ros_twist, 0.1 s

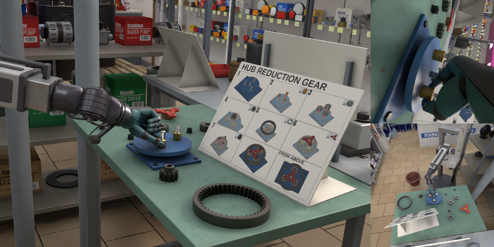R 710 162 58, 83 8 -56, -11 99 -1, 4, tips 14 29 122, 16 62 122, 7 33 70, -8 29 64, -17 31 57. Base. Camera 982 -986 480, -17 94 -30, 98 19 5

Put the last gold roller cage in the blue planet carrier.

twist: {linear: {x: 0.001, y: 0.000, z: 0.018}, angular: {x: 0.00, y: 0.00, z: 0.00}}
gripper: {position: 0.000}
thumb: {thumb_x: -0.010, thumb_y: -0.110, thumb_z: 0.030}
index: {index_x: -0.010, index_y: 0.060, index_z: 0.020}
middle: {middle_x: 0.000, middle_y: 0.000, middle_z: 0.000}
ring: {ring_x: 0.000, ring_y: 0.000, ring_z: 0.000}
little: {little_x: 0.000, little_y: 0.000, little_z: 0.000}
cmd_vel: {linear: {x: 0.000, y: 0.000}, angular: {z: 0.00}}
